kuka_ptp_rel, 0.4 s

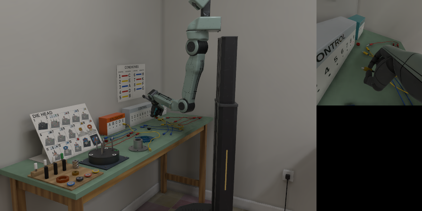R joints 42 6 97 -35 -82 87, 400 -436 62, 26 -18 -95, -57 -82 0, 0, tips 23 41 129, 25 68 131, 8 53 76, -13 51 68. Torso joints 778. Base. Camera 193 1939 586, 7 -98 -18, -100 -7 0

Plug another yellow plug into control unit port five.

PTP_REL {A1 -0.77, A2 2.91, A3 -5.97, A4 -0.65, A5 1.20, A6 3.30}
GRIP(0.0)
SET_thumb({thumb_x 0.1, thumb_y 1.4, thumb_z -1.0})
SET_index({index_x 0.5, index_y -1.0, index_z -1.0})
SET_middle({middle_x 0.0, middle_y 1.0, middle_z -1.1})
SET_ring({ring_x 0.0, ring_y 0.8, ring_z -1.0})
